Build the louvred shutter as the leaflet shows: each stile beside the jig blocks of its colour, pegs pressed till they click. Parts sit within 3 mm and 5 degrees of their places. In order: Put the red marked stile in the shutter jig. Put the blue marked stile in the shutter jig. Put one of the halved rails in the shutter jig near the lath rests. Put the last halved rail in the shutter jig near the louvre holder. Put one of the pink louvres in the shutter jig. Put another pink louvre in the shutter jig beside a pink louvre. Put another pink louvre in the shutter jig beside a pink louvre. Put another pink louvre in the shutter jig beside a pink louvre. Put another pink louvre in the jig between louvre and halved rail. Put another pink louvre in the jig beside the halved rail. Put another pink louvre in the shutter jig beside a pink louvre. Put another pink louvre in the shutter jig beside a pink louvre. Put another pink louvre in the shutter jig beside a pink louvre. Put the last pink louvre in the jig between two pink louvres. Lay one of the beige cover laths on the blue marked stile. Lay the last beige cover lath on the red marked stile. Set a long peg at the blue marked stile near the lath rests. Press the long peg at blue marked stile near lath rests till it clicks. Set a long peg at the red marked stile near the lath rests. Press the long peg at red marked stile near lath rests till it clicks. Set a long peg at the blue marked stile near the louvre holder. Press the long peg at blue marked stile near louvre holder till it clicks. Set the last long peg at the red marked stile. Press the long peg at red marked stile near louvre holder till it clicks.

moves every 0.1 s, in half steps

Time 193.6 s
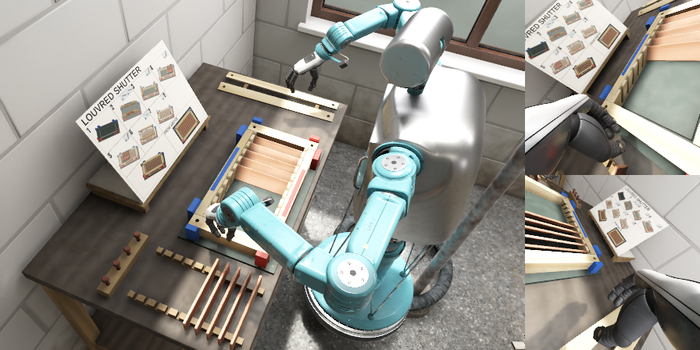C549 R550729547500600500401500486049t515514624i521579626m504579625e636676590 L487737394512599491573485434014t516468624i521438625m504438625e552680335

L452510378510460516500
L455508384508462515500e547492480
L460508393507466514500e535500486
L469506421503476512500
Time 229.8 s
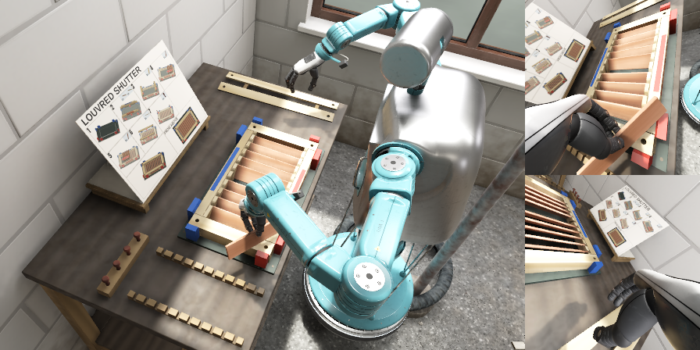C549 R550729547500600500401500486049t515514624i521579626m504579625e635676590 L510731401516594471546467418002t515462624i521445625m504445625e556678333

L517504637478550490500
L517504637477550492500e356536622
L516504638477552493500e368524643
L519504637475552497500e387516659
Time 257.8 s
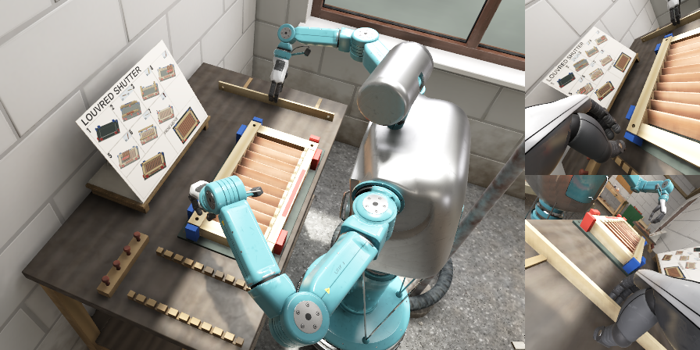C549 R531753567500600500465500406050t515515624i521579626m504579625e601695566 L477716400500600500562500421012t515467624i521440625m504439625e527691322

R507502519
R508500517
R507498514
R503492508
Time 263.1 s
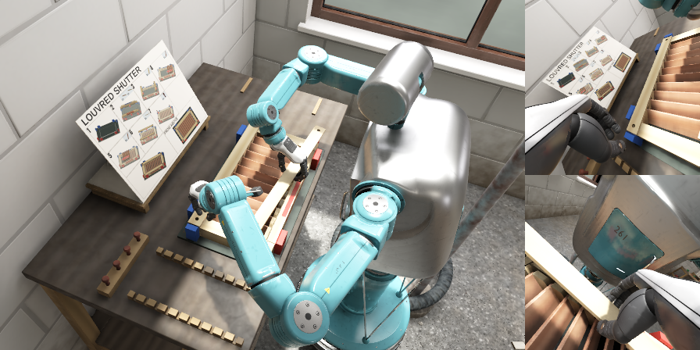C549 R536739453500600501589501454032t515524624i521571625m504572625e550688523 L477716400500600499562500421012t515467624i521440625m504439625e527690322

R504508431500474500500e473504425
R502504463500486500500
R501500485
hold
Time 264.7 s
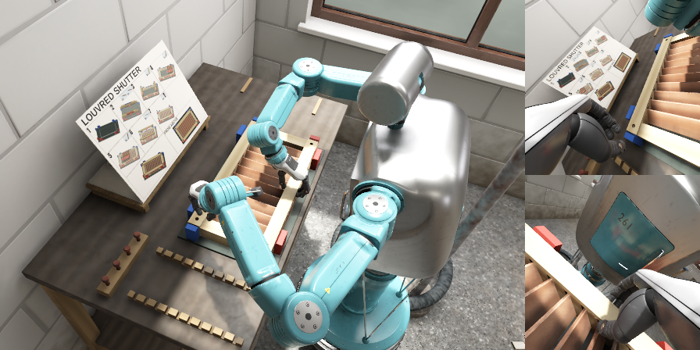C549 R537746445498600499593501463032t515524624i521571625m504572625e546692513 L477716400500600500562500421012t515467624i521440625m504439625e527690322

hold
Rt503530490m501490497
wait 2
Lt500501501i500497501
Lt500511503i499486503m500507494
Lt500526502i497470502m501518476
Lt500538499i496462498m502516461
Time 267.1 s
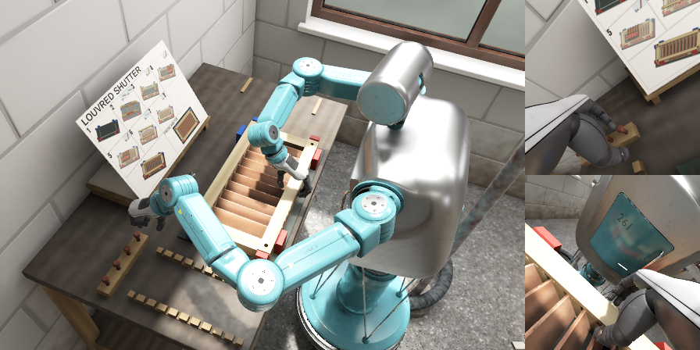C549 R537745445498600500593502463049t515515624i521579625m504579625e546692513 L436737402502600500599498489020t515477625i515428626m506456574e508699344

R507442519500516500500e511462534 L444530502499468502500t500500499i500503500m500501500
R516436541500532500500 L468516502498482504500t500497500i500504500
R526448566500550500500 L486506502498492504500t500497500m500500501
R533462584500564500500 L497500501
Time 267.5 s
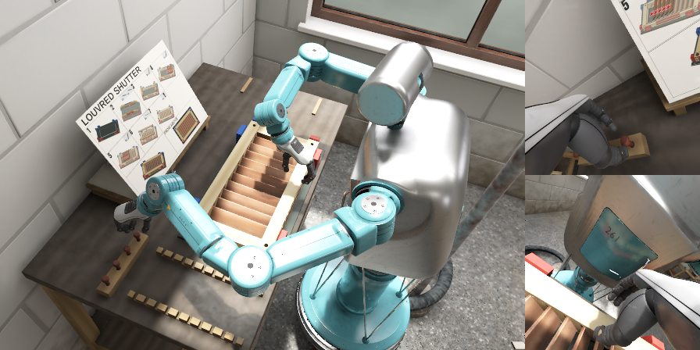C549 R540733453497600500583502444048t515515624i521578625m504578625e551685526 L428742402501600500600499505016t515476624i515431625m506457574e504700352

R535468590498568499500e587476625 Lt500496500i500506499m500499500
R535468590499568497500e602472617 Lt500499500i500501500
R535468590499568497500e614476605 Lt500498500i500504500
R535468590499570497500e627484596 Lt500501500i500498500
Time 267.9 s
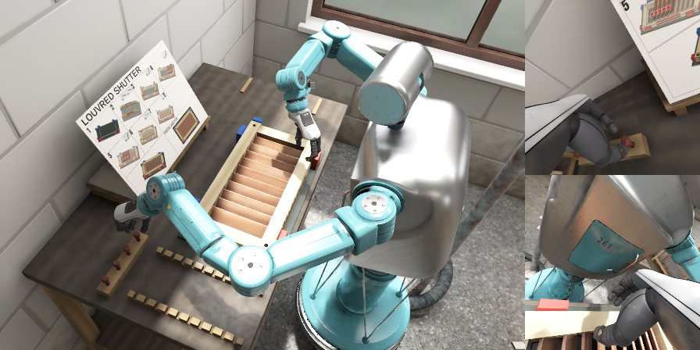C549 R548727472498600501546502411048t515515624i521578625m504578625e572680551 L428742402500600500600500505013t515473624i515434625m506456574e505700352

R535468590499570497500e635486579
R535470590501568498500
R535470590500568500500
R535468590500568500500
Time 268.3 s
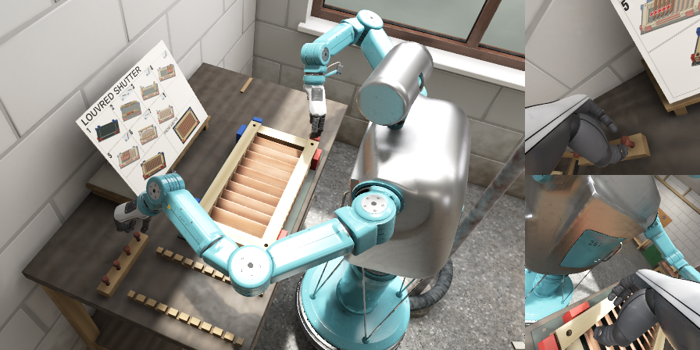C549 R554721488499600501504501400048t515515624i521578625m504578625e601678566 L428742402500600500600500505014t515474624i516433625m506456574e505700352

R535468590499568497500
R532468591501568498500
R532468591500568500500
R535468590500568500500
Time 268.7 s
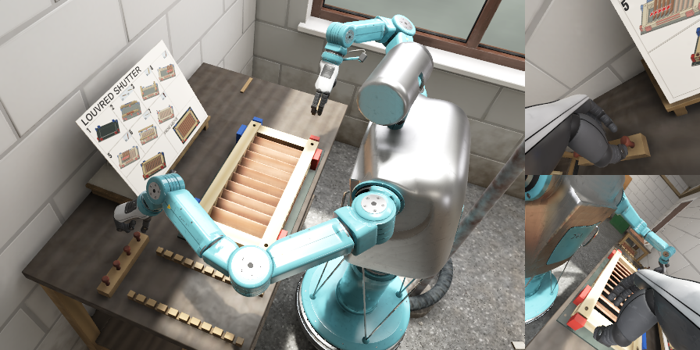C549 R561714507499600501456500410048t515515624i521578625m504578625e630683567 L428742402500600500600500505014t515474624i516433625m506456574e505700352

R535468590501570498500
R535468590501570498500
R535468590500568500500
R534468587500566500500
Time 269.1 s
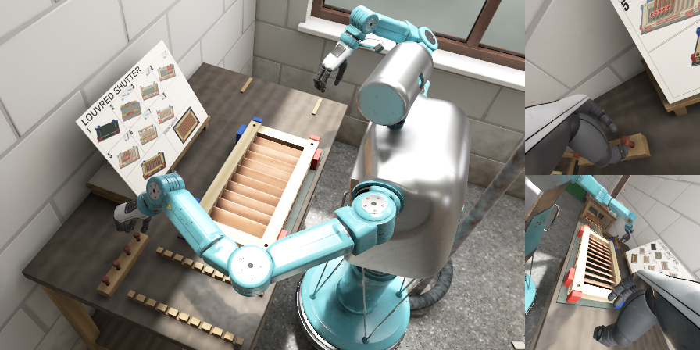C549 R569707527500600500415500448048t515515624i521578625m504578625e649690562 L428742402500600500600500505014t515474624i516433625m506456574e505700352

R531470583500564500500e540524481
R525476569501552498500e526518488
R517484548501536498500e513510495
R510490527501520498500e505502498
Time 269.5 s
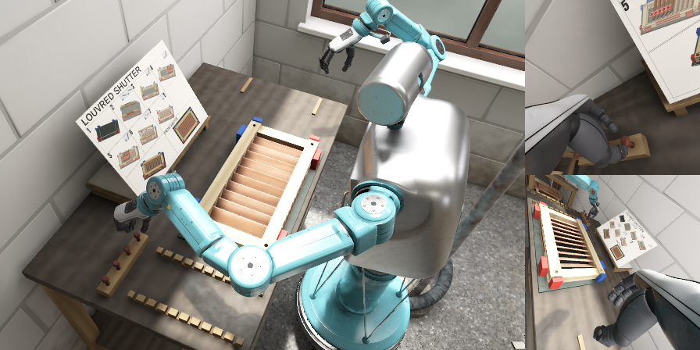C549 R575702542500600500401500483048t515515624i521578625m504578625e656694559 L428741402500600500600500505014t515474624i516433625m506456574e505700352

Re502500501
R501498503502502501500
R500500500
hold
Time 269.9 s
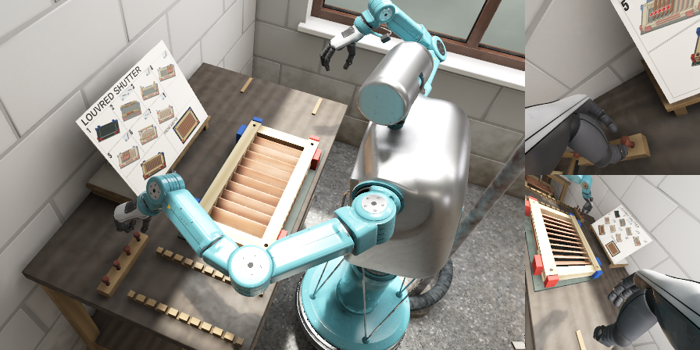C549 R575701543499600500401499487048t515515624i521578625m504578625e657694559 L428741402500600500600500505014t515474624i516433625m506456574e505700352

L500502500
L500512500
L500524500503498499500
L500534500
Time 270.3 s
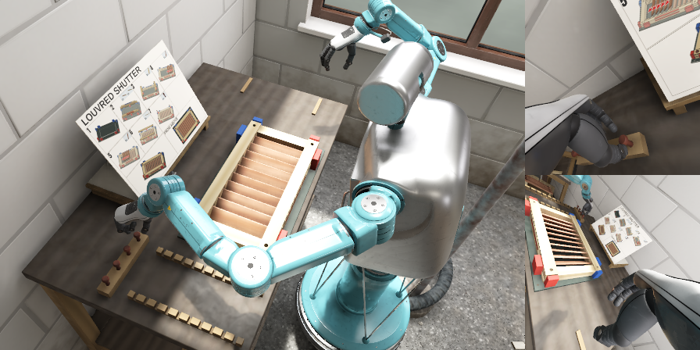C549 R575701543500600500401500487048t515515624i521578625m504578625e657694559 L428744402500600500600499505014t515474624i516433625m506456574e505701352

L499536502t500498500i500501500
L500530500t500496500i500503500
L500522500
Lt500496500i500503500
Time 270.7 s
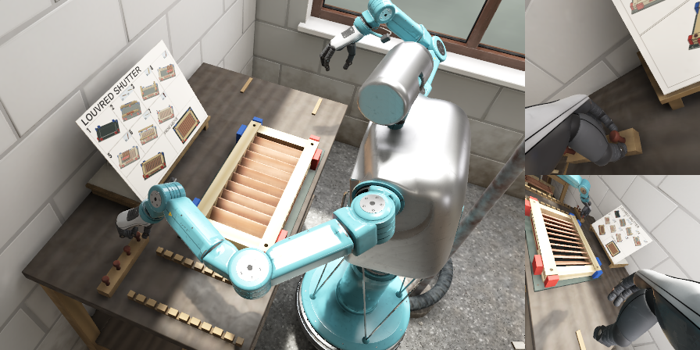C549 R575701543500600500401500487048t515515624i521578625m504578625e656694559 L428750402501600501600499506010t515471624i516435625m506456574e505704352

L500504500t500497500i500503500
Lt500497500i500503500
Lt500497500i500503500
Lt500497500i500504500
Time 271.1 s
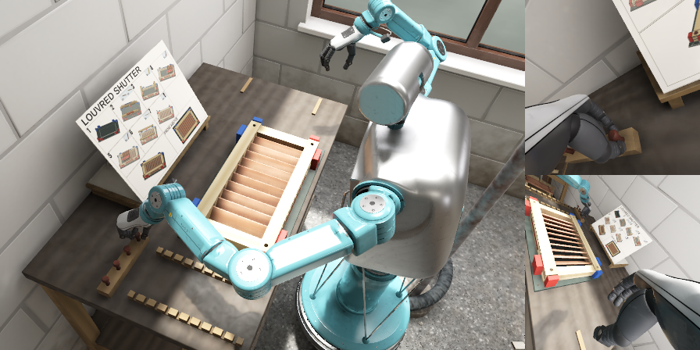C549 R575701543500600500401500486048t515515624i521578625m504578625e656694559 L428751402501600501600499506005t516468624i516438625m506456574e505704352

Lt500497500
Lt499497500i500504500
Lt499497500i500504500
L500492500t499497500i500504500
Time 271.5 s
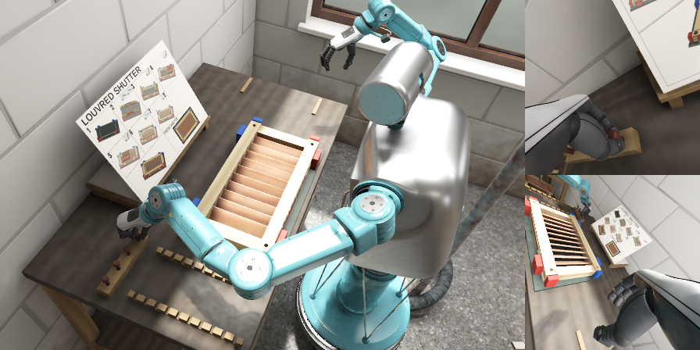C549 R575701543500600500401500486048t515515624i521578625m504578625e656694559 L428751402501600501600499506001t515465624i516441625m506456574e505704352

L500474500t500498499i500502499
L508456511500504500500t501493497i501507497m500500498
L524444533500508500500t502488496i502511495m500500497
L545450563500514500500i502512495m500500497
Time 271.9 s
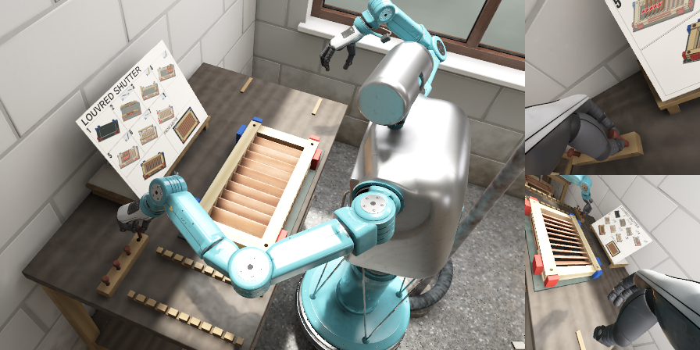C549 R575701543500600500401500486048t515515624i521578625m504578625e656694559 L430743405500600501600499503000t515463623i516443625m506456573e505702352

L565468593500520500500i502511496m500500497e491488520
L577484609498524499500m500500497e488492530
L580490615498526499500m500500497
L580490615500526500500m500500497
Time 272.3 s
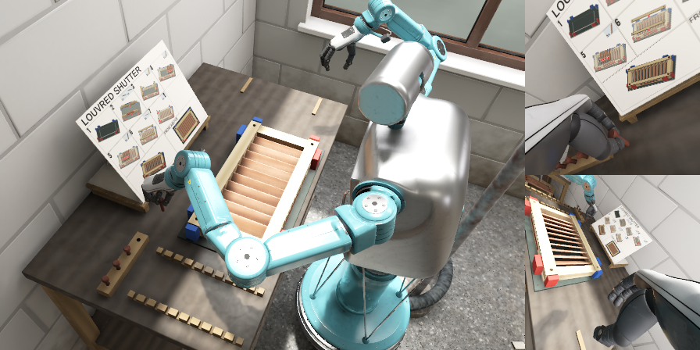C549 R575701543500600500401500487048t515515624i521578625m504578625e657694559 L443738423500600500599500489000t515463624i516443625m506456570e502700358

L579490613501526498500
L579490613501524498500m500500497e484496561
L581488614500524500500
L581488614500526500500
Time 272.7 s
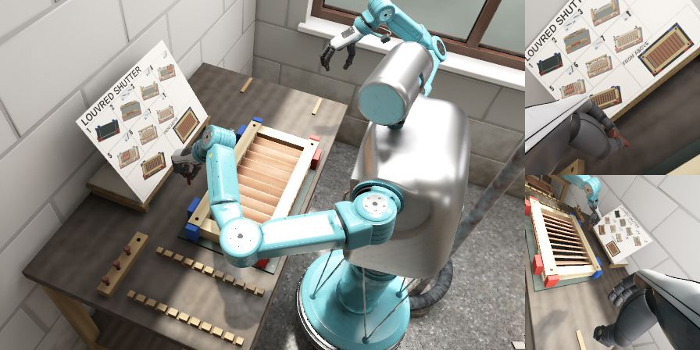C549 R575701543500600500401500486048t515515624i521578625m504578625e656694559 L461736450500600500595500470000t515463624i516443625m507456566e499700371

L581490614500526500500m500500497
L579490613500526500500
L579490613500526500500e503490592
L579490613501524498500e509486593
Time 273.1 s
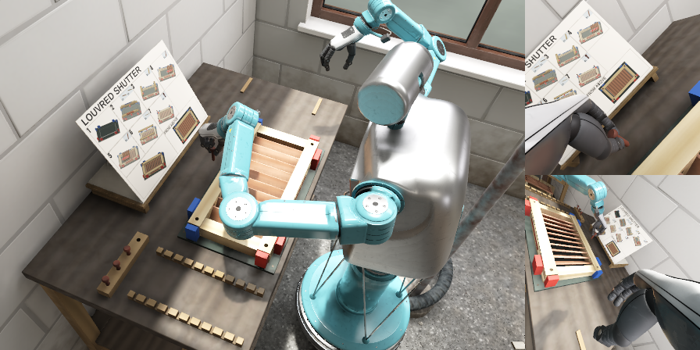C549 R575701543500600500401500487048t515515624i521578625m504578625e656695559 L478734473500600500588500452000t515463624i516443625m507456563e499700389

L581488614503524499500
L581490614502526501500
L579490613500526500500
L578490610500524500500e539484596
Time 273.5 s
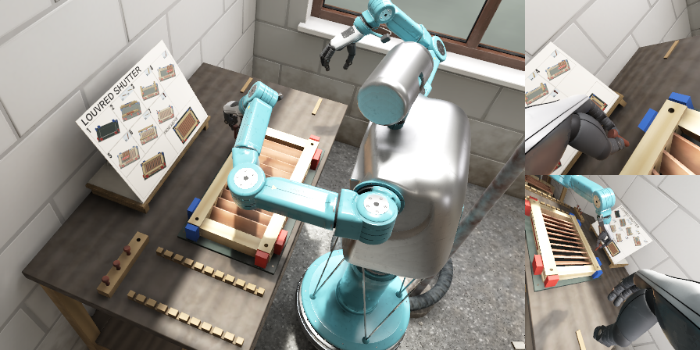C549 R575701543500600500401500487048t515515624i521578625m504578625e656694559 L493732494500600500579500439000t515463624i516443625m507456563e504698410

L576492607502524501500e541464586
L560502584502520501500e535456565
L537516553502512501500e523466540
L515520525e510484516
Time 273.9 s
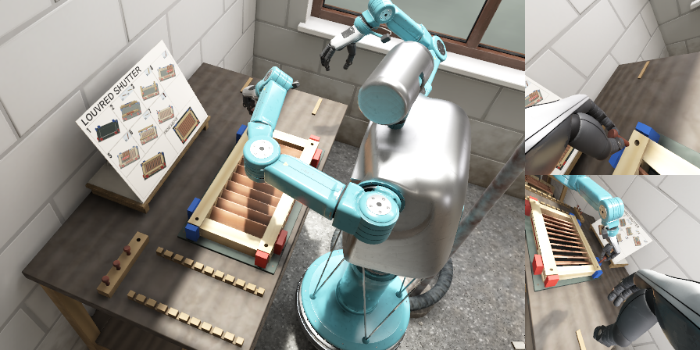C549 R576701543500600500401500487048t515515624i521578625m504578625e657694559 L507731513500600499569500428000t515463624i516443625m507456563e511690424

L503512508
hold
hold
L500500500
hold
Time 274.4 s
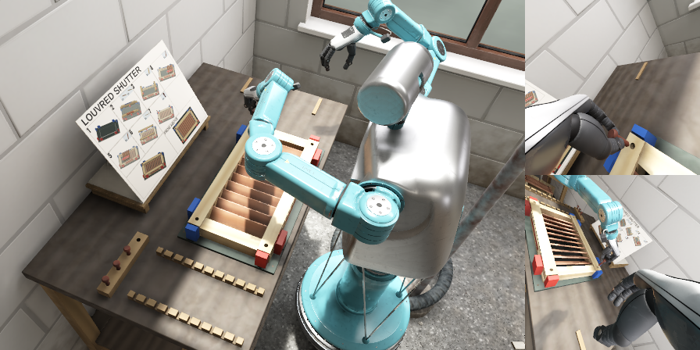C549 R575701543500600500401500486048t515515624i521578625m504578625e656695559 L508733515500600500569500427000t515463624i516443625m507456563e511690425

L504504497504502502500
L507510494508502502500
L505514494510502502500
L502514496508500502500
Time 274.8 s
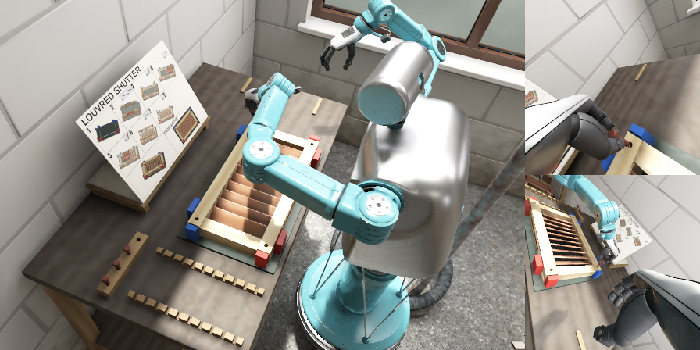C549 R575701543500600500401500486048t515515624i521578625m504578625e656695559 L509735515499600504568503427000t515463624i516443625m507456563e510692422

L500514500
L497514501
L499520502
L500524500
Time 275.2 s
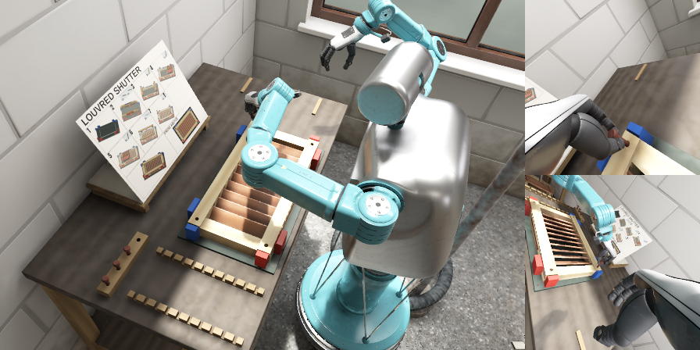C549 R575701543500600500401500487048t515515624i521578625m504578625e656695559 L508738515499600507568506427000t515463624i516443625m507456563e509694422

L500526500
L500524500
L501518498
hold
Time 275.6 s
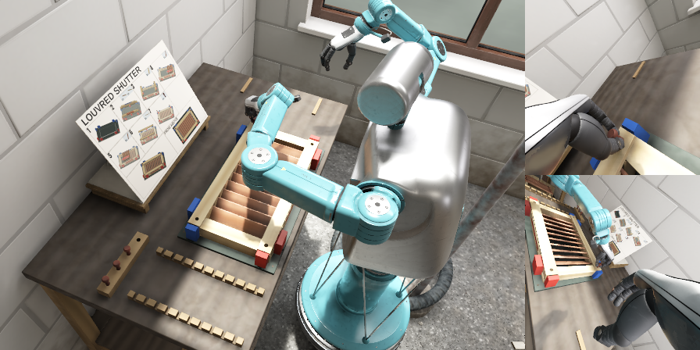C549 R576701543499600500401500487048t515515624i521578625m504578625e656694559 L509742515499600507568506427000t515463624i516443625m507456563e509696422

hold
hold
L500502500t502492497i501508497
L500500500t500497499i500503499
L500498500t500501500i500499500
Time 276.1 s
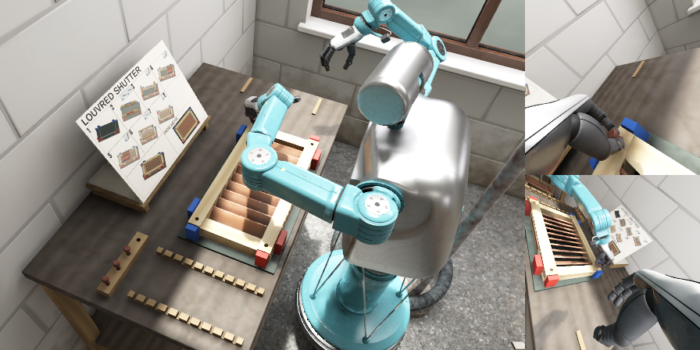C549 R575701543500600500401500487048t515515624i521578625m504578625e656695559 L509743515499600507568506427000t516463624i516443625m507456563e509696422

L500496500t500501500i500499500
L500494500t500502500i500498500
L500488500t500502500i500498500
L500470500t500506500i500494500m500500502
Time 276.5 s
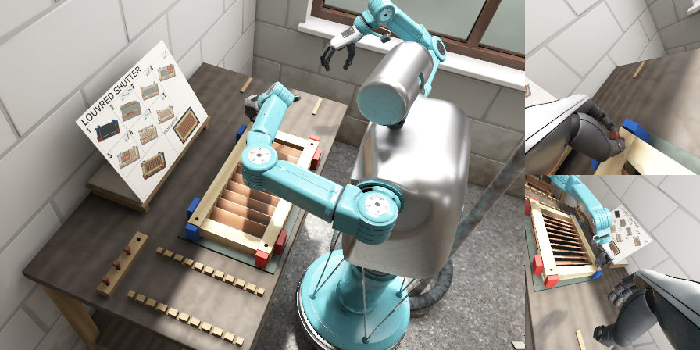C549 R575701543500600500401500487048t515515624i521578625m504578625e656695559 L509741515499600506568506427004t515467624i516439625m507456563e509696422

L497452501t500509500i499492500m500502504e500466504
L487450514494500499500t500508500i499493500m500501507
L479468526488500497500t500505500i499496500m500500504
L483498523490500498500t500501500i500499500m500500503
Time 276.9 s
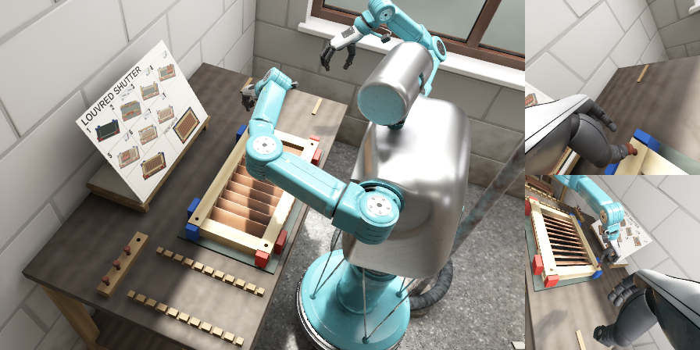C549 R575701543500600500401500487048t515515624i521578625m504578625e656694559 L506733518500600501568501427016t515475624i515431625m507457569e512690425

L490522513494500499500i500501500m500500502
L496532503
L499528502m500500502
L500530500i500501500m500500502
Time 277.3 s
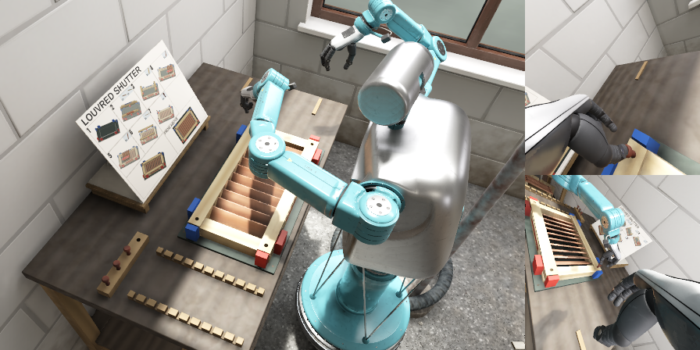C549 R576701543499600500401499486048t515515624i521578625m504578625e656694559 L505737519500600500568500427014t515474624i515432625m507457571e513691428

L498536499t500499501m500500502
L496538498m500500502
L496534498t499500501m500500502
L498526499m499499502
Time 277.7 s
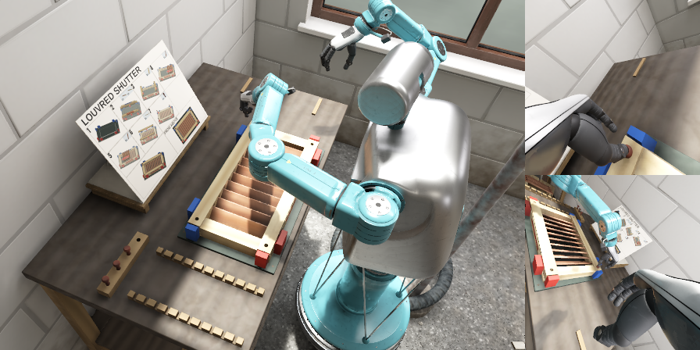C549 R576701543500600500401500487048t515515624i521578625m504578625e656695559 L505741519501600500568499426014t516474624i515432625m507457573e514694428

hold
hold
L498500499
L494484493
L481466471502494501500
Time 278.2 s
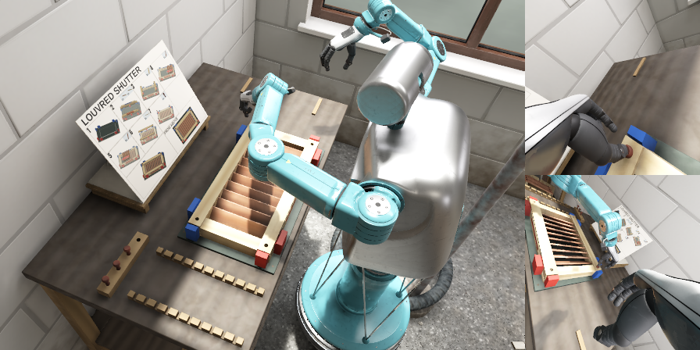C549 R575701543500600500401500486048t515515624i521578625m504578625e656695559 L505740519500600499568499427014t515474625i515432625m506456574e513694427

L462458440502488501500e463474447
L444474414502484501500e453480422
L432496397500480500500e451494406
L427506388498478499500e457504400
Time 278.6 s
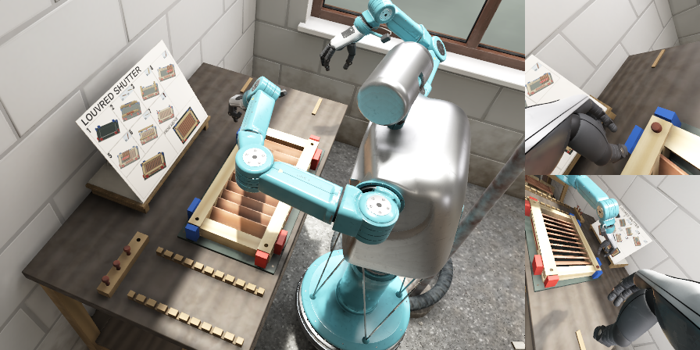C549 R575701543499600500401499486048t515515624i521578625m504578625e656695559 L494735503500600501575501434014t515474625i515432625m506456574e504690413

L426508385498478499500e466504400
L426506385498478499500e474504401
R500500500 L426508385498478499500e481504400
L427508388498478499500e488504404
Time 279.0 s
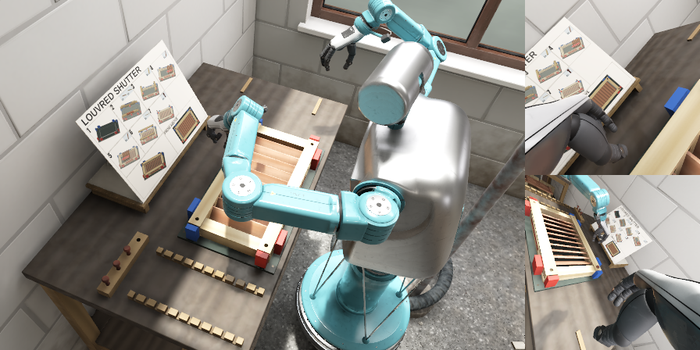C549 R575701543499600500401499486048t515515624i521578625m504578625e657695559 L479736479500600500585500447014t515474625i515432625m506456574e498691392

L427508388500476500500e495504407
L428506386500476500500e501504410
L426508385498478499500e505504414
L425508387498478499500e510502418
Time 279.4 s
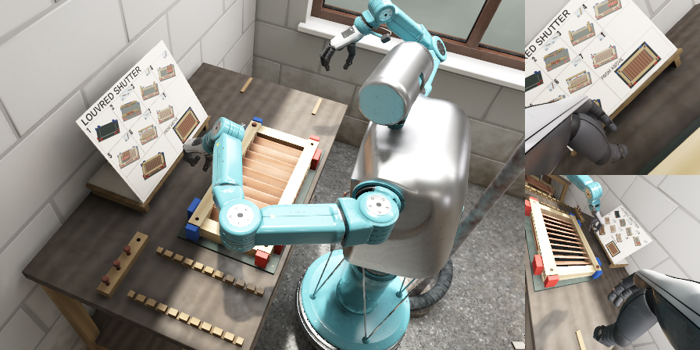C549 R575701543499600500401500486048t515515624i521578625m504578625e656694559 L466737458500600501592500460014t515474625i515432625m506456574e498692373

L427506388500478500500e513502426
L427506388500478500500e516502433
L427508388500478500500e517502440
L426508385500476500500e519502447
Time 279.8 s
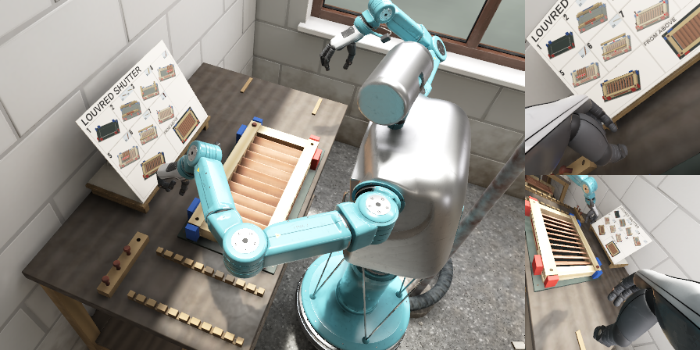C549 R575701543499600500401499487048t515515624i521578625m504578625e657694559 L451739435500600501597500475014t515474625i515432625m506456574e502693358

L428508386498476499500e518502453
L427506388499478502500e516502461
L427506388499478502500e513502468
L431506392500480500500e511502476
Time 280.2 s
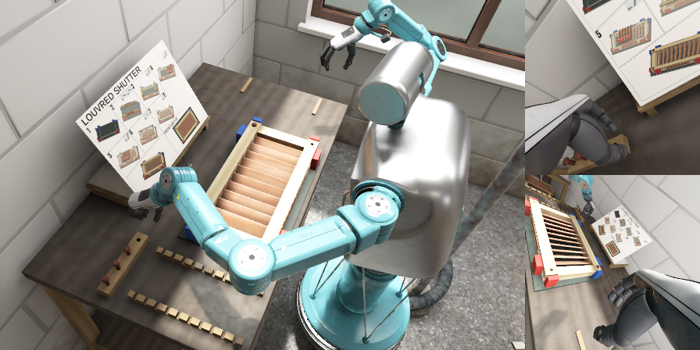C549 R575701543499600500401500486048t515515624i521578625m504578625e657694559 L434741408500600500600500493014t515474625i515432625m506456574e505693350

L437506404500480500500e506502487
L453504427499486502500
L470502455499490502500
L486500478
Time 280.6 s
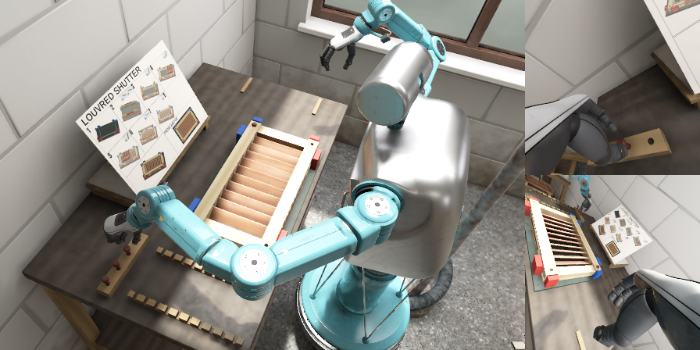C549 R575701543500600500401500486048t515515624i521578625m504578625e656695559 L424741393501600501600499503014t515474625i515432625m506456574e506693348

hold
hold
hold
L502512501
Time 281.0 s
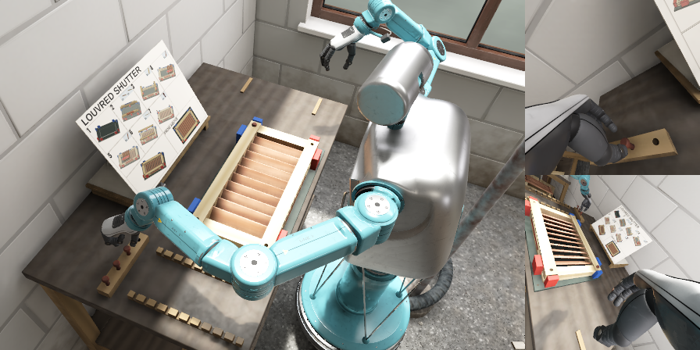C549 R575701543500600500401500487048t515515624i521578625m504578625e656695559 L423742392500600500600500505014t515474625i515432625m506456574e506694348

L503524499
L503534499
L501536498t501496500i500502500
L500532500t501494500i500504500
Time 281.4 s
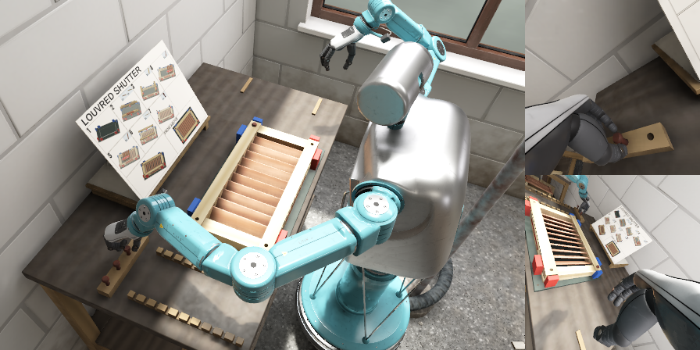C549 R575701543500600500401500486048t515515624i521578625m504578625e656695559 L423748391500600500600500504012t515472625i515433625m506456574e506696347

L500524500t500494500i500504500
Lt500494500i500505500
L500504500t500495500i500505500
Lt500495500i500505500
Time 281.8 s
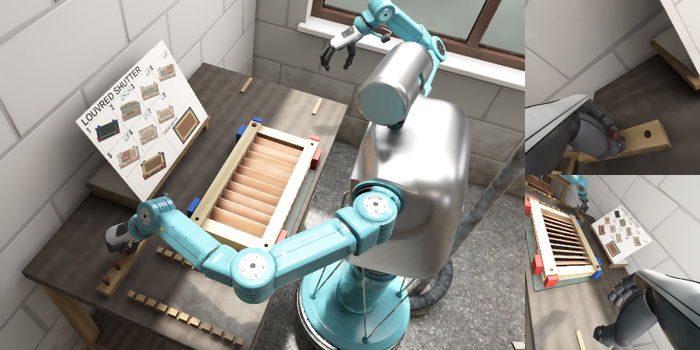C549 R575701543500600500401500486048t515515624i521578625m504578625e656695559 L423751391500600500600500505003t515465625i516439625m506456574e506697348

Lt500495500i500505500
Lt500495500i501505500
Lt500499499i500501499
Lt500494498i501506498m500500499
